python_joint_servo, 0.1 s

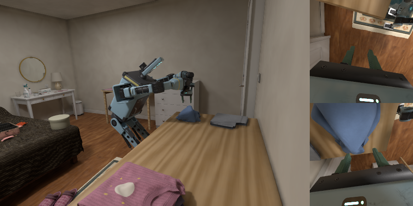R joints 132 2 -92 65 -73 80 -32, 567 80 936, -1 25 -97, -100 -8 -1, 66. L joints 141 64 -98 96 -73 94 123, 514 370 963, 0 -15 -99, -100 0 0, 40. Torso joints 334. Base. Camera 1000 -1531 1333, -43 87 -24, 90 43 -4
right.servo_j([2.300, 0.031, -1.614, 1.137, -1.278, 1.388, -0.561])
right.gripper.move(0.066)
left.servo_j([2.467, 1.114, -1.713, 1.673, -1.277, 1.635, 2.143])
left.gripper.move(0.040)
torso.move(0.334)
base.move(0.000, 0.000, 0.000)

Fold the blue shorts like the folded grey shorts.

right.servo_j([2.292, 0.017, -1.625, 1.134, -1.293, 1.356, -0.480])
left.servo_j([2.459, 1.132, -1.710, 1.668, -1.274, 1.629, 2.121])
